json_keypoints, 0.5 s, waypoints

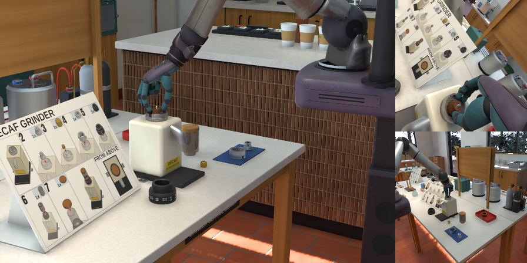R 568 74 209, 0 -1 -100, 86 51 -1, 27, tips 15 27 124, 24 68 125, 6 68 125, -10 40 65, -22 39 59. Base. Camera -216 1616 675, 37 -88 -30, -92 -39 1
{"arm": {"points": [568.9, 74.5, 329.0, 548.3, 61.8, 209.2, 588.6, 85.4, 208.9], "thumb": [15.2, 26.7, 124.1], "index": [23.5, 68.3, 125.5], "middle": [5.9, 68.4, 125.0], "ring": [-9.8, 40.3, 65.4], "little": [-21.5, 38.9, 59.0]}, "base": [0.0, 0.0, 0.000]}

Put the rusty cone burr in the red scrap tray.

{"arm": {"points": [568.8, 74.6, 323.2, 559.1, 67.9, 203.3, 577.3, 79.0, 203.1], "thumb": [15.3, 32.2, 124.2], "index": [23.7, 58.6, 125.7], "middle": [5.8, 59.2, 125.5], "ring": [-9.6, 40.4, 65.0], "little": [-21.3, 38.9, 59.5]}, "base": [-0.1, 0.0, 0.000]}
